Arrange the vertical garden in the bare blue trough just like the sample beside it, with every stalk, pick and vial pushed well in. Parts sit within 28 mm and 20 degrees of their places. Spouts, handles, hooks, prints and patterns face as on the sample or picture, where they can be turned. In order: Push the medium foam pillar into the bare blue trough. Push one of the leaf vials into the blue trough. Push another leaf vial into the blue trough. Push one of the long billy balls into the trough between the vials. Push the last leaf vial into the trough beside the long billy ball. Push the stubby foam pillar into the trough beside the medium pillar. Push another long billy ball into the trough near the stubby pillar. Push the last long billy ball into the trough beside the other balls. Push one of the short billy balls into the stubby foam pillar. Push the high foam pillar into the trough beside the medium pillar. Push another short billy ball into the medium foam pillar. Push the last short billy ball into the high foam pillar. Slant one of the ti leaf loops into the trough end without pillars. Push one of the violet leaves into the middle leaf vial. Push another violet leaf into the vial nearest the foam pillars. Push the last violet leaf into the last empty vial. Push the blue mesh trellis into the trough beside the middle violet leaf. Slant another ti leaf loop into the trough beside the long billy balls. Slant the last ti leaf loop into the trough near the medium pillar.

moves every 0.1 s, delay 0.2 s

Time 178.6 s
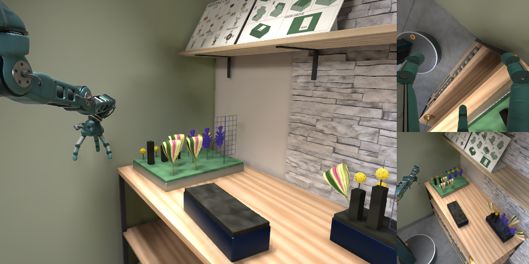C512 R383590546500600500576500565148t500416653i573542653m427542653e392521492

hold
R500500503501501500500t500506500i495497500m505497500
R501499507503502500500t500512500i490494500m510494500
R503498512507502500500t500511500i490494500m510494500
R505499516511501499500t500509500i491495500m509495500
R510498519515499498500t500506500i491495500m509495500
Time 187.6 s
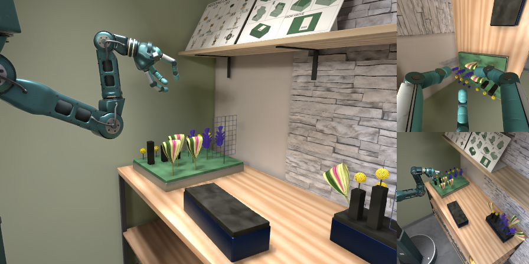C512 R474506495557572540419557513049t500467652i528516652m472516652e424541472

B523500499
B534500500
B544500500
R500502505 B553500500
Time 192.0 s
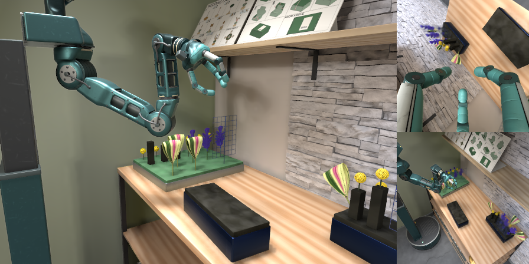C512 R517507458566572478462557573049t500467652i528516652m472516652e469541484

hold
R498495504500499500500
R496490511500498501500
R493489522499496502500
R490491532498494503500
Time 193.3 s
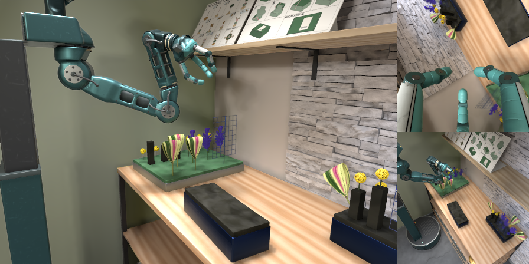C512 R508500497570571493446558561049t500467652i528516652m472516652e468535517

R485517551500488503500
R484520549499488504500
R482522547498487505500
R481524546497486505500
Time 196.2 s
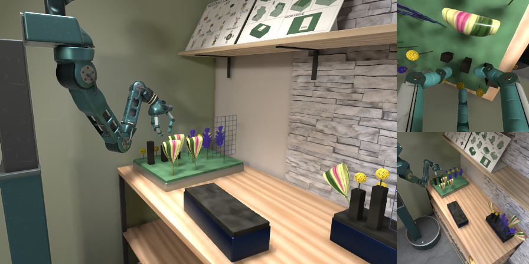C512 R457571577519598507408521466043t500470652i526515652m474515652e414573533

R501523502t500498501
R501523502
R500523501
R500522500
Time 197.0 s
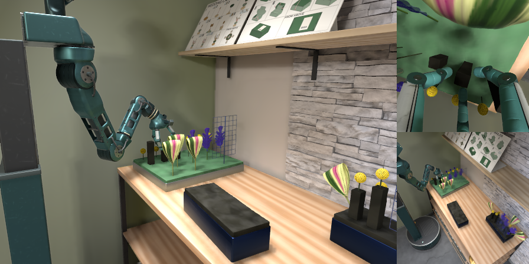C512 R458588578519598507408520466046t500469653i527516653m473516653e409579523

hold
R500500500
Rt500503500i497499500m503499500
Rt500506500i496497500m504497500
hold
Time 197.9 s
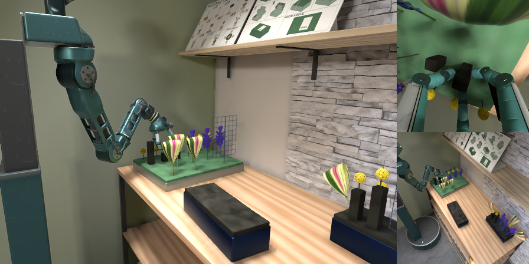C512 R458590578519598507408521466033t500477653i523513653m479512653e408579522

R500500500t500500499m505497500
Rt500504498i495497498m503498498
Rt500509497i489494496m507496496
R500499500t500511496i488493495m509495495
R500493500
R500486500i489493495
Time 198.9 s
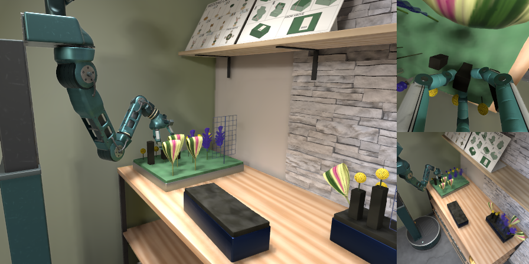C512 R458584578519598507408520466028t500479652i522513653m483510652e410577526

R500469500t500511495i485491493
R502466499500500500500i485491493m512493494
R507458497501502498500
R514453494502504496500
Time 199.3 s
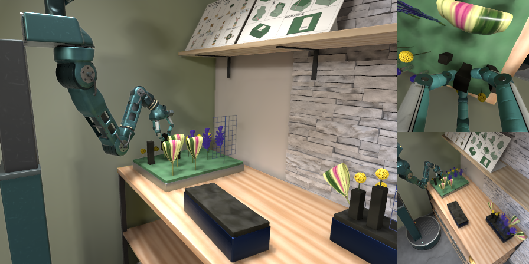C512 R458571578520598507408521466027t500479652i522513653m483510652e415572535

R521451492504506493500
R526452491505508491500
R529453488507510491500
R530456485509512492500
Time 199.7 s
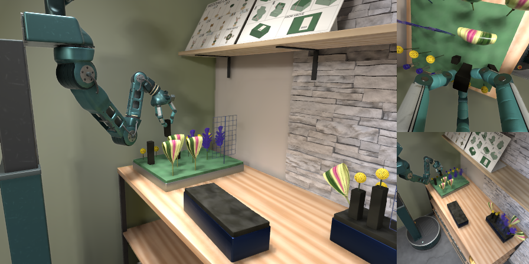C512 R465552575527596510408529473027t500479652i522513653m483510652e423562544

R532460479509514493500
R533465473508515494500
R533470467507515495500
R533475462506515495500
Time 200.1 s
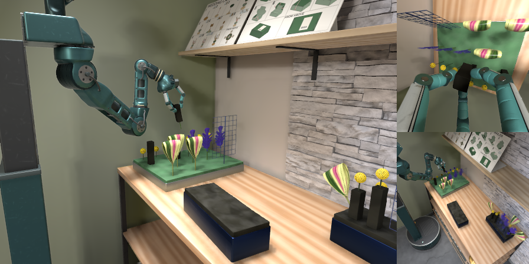C512 R478534568540590515409541494027t500479652i522513653m483510652e434553548

R532481459504514496500
R531485456502514497500
R530488454501514498500
R528491453501514499500
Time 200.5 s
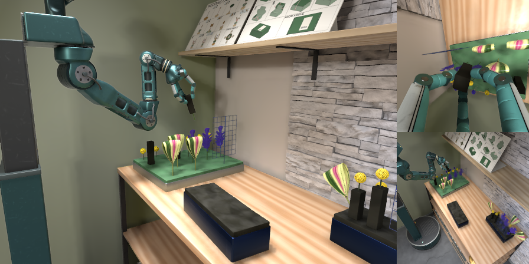C512 R492524552548587513413546517027t500479652i522513653m483510652e446547542

R526493451500513500500
R525496450499513500500
R523499449498513502500
R521501448498513503500
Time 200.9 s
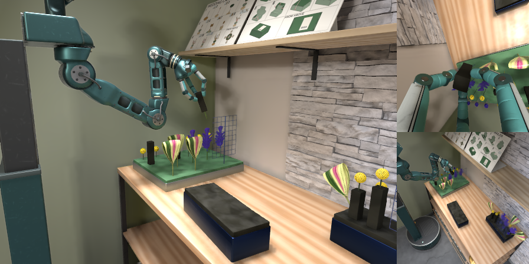C512 R504521531550586504418546534027t500479652i522513653m483510652e457545530

R518504447497512505500
R516506447497512506500
R514509447497513507500
R513511447498513508500i485490493m513494494
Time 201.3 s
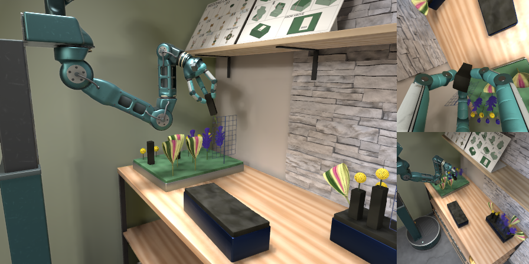C512 R512522509545589492423543547027t500479652i522513653m483510652e464543516

R510514447498512510500
R508515448498513511500i485490493m513494494
R507517452501514510500i485490493m513494494
R507517457504516507500i485490493m513494494
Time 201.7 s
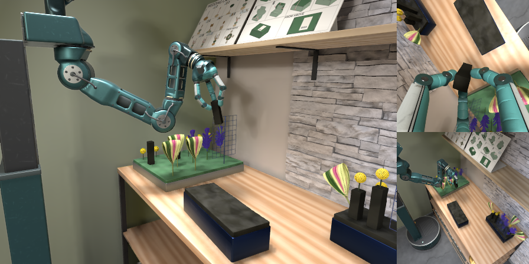C512 R517527486530594482427534560027t500479652i522513653m483510652e468542502

R508518460505517506500i485490493m513494494
R510517461504517505500i485490493m513494494
R514517458502517503500i485490493m513494494
R519517454501517501500i485490493m513494494
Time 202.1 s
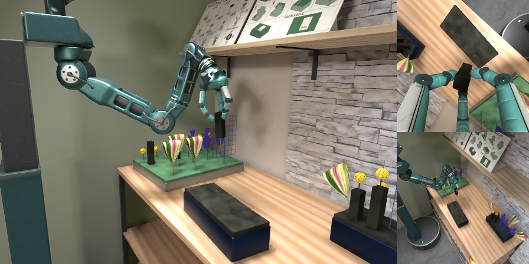C512 R520535467514597483440523577027t500479652i522513653m483510652e469540490

R522519453500517500500i485490493m513494494
R524521453499516499500i485490493m513494494
R524524455499515499500i485490493m513494494
R523524458500513499500i485490493m513494494
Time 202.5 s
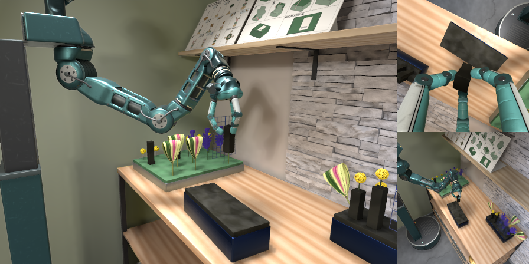C512 R527543448507598482460520590027t500479652i522512653m483510652e471536480

R521523464499510499500i485490492m513494494
R518522471499508499500i485490492m513494494
R513519481499505499500i485490492m513494494
R508514490i486490493m513495494
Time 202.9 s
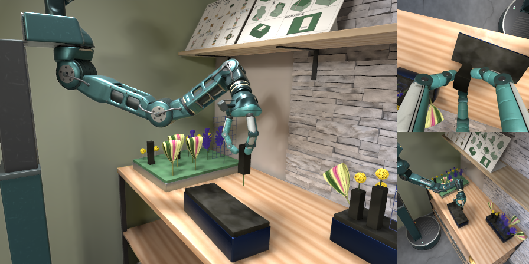C512 R536553431504598480477520595027t500479652i522512652m483510652e473528473

R504507497500501499500i486490493m513495494
Ri486490493m513495494
R501499501500500499500i486490493m513495494
Ri486490493m513495494
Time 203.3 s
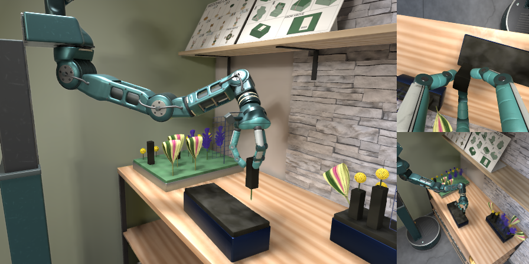C512 R539558427504598480481520596027t500479652i522512652m483510652e473525472

R500501500i486490493m513495494
R500506500i486490493m513495494
R501511501i486490493m513495494
R501515502i486490493m513495494
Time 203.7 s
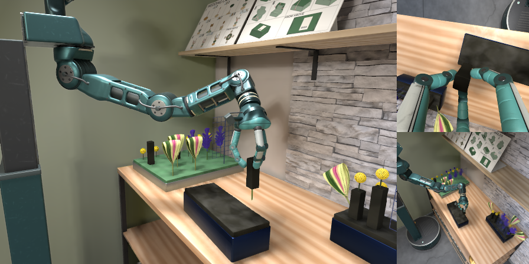C512 R540559427504598480481520596027t500479652i522512652m483510652e473526472

R501516501499499500500i486490493m513495494
R501517501i486490493m513495494
R501517501i486490493m513495494
R500516501i486490493m513495494
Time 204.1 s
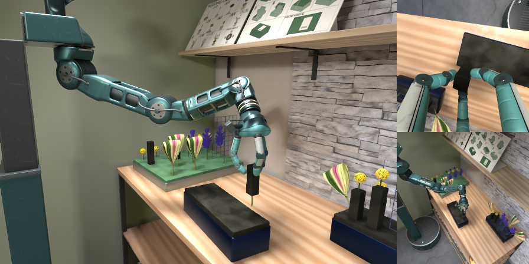C512 R540565427504598479480521596027t500479652i522512652m483510652e472529472

R500514501i486490493m512495494
R500514500i486490493m512495494
R500515500i486490493m512495495
R500517500i486489493m512495495
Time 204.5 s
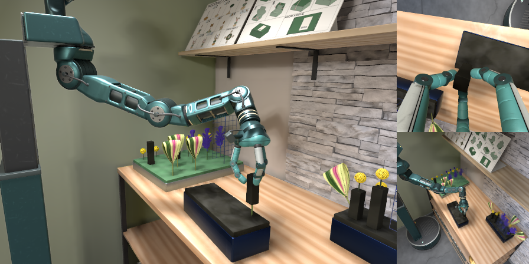C512 R540572428504598479480521596027t500479652i522512652m483510652e471531473

R500518500i486489493m512495495
R500518500i486489493m512495495
R500517500i486489493m512495495
R499511500t501511496i486489493m512495495
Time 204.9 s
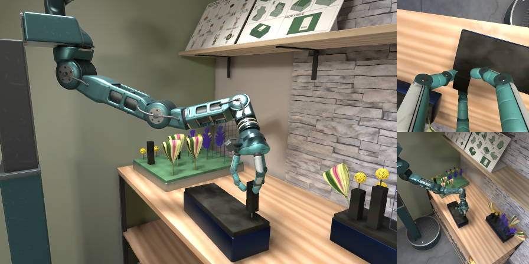C512 R540578427505598479480521596027t500479652i521512652m483510652e471533473

Rt501511496i486489493m512495495
Ri486489493m512495495
Rt501511495i486489493m512495494
Rt500508497i489492495m509496496
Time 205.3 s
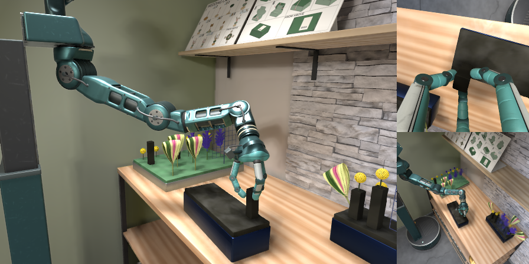C512 R540581427505598479480521596027t500479652i521512652m483510652e470533473

R500500500t500503499i496497499m503499499
Rt500499500i501500500m499500500
R500499500t500499500
R499497500t500498500i501501500m499501500
R500491500t500498500i502501500m498501500
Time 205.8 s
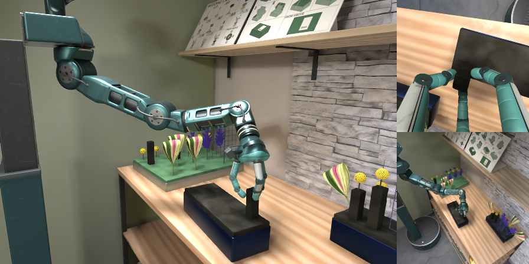C512 R540581428504598479480521596031t500477653i523513653m481511652e470533473

R500485500t500494500i505503500m494503500
R500477500t500490500i508504500m491505500
R499473502i506503499
R496471512501498500500t500496499i502501499
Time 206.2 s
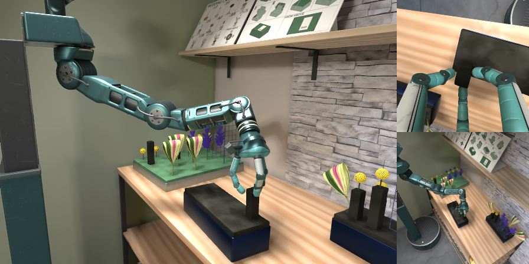C512 R540576427504598479480521596043t500471653i528516653m476514652e471532473

R493473525501495500500i499499500
R489475537501492499500
R487475544502491499500
R487476549502489500500
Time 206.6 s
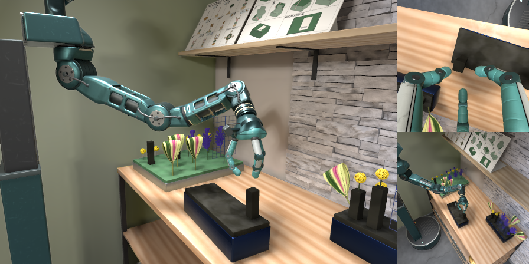C512 R538564437507598481474521594050t500467652i529517653m472516652e470537477

R488477551502488500500
R489480551503488500500
R489481552503487500500
R489483552503486499500
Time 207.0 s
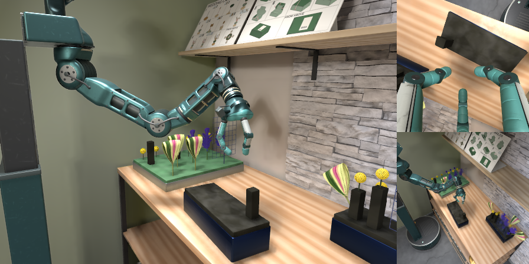C512 R533554458511598485459518589050t500467652i529517653m471516652e468542486

R489485553503486499500
R488487553503487499500
R488488554503486499500
R488490554503486499500
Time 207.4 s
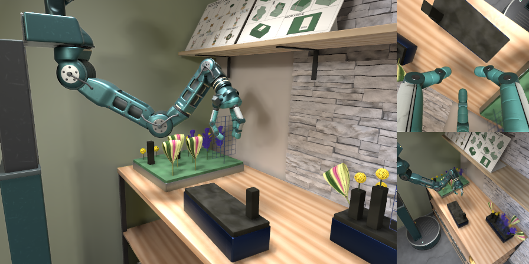C512 R528548480515598491442516580050t500467652i529517653m471516652e467545497

R489490553503485499500
R490490554502485498500
R492489554502485497500
R491490554502485496500
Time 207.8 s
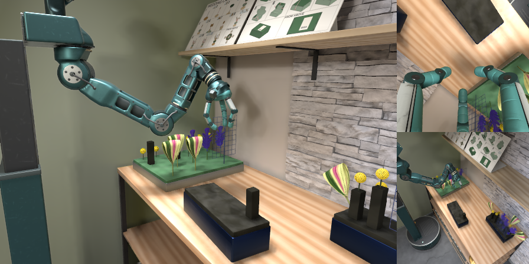C512 R523543503519598498427515566050t500467652i529517653m471516652e465545508

R490492554502485496500
R488494554503485497500
R486495554503486498500
R484496553503487499500
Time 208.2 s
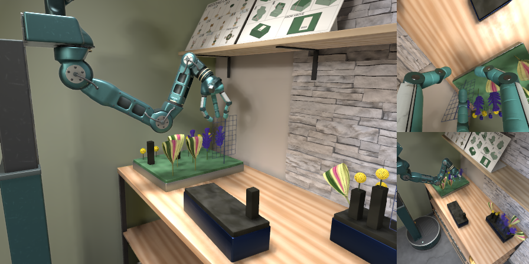C512 R519540526524597505415518549050t500467652i529517653m471516652e462545520

R482497552503487499500
R480499551503487500500
R478501551503487501500
R475502550503488502500
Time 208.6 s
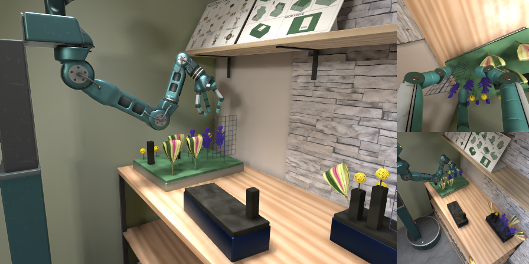C512 R512539549523596514407518533050t500467652i529517653m471516652e456545531

R474504549502489502500
R474505549502488502500
R474506549502488502500
R475506549502488500500
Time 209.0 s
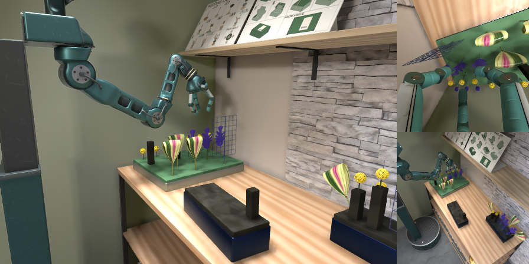C512 R501540570518596520403515517050t500467652i529517653m471516652e449545540

R476506549503488499500
R476509549503489499500
R476513548503489499500
R476520546502489499500
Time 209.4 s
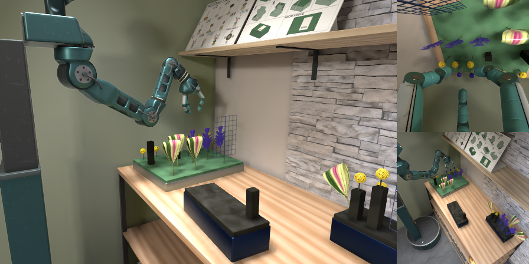C512 R491543591514596526401515500050t500467652i529517653m471516652e441545548

R478527543502489500500
R480534538502490499500
R482540532503490499500
R485545526503491499500
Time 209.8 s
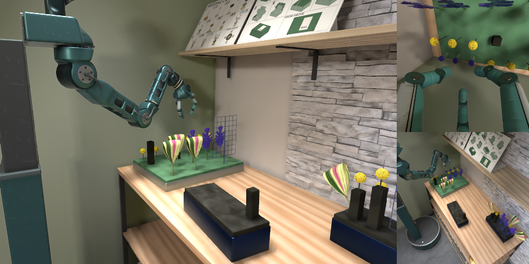C512 R481554609511595530402516485050t500467652i529517653m471516652e433549551

R489546519502493500500
R494542511501496500500
R498535504
R499526501
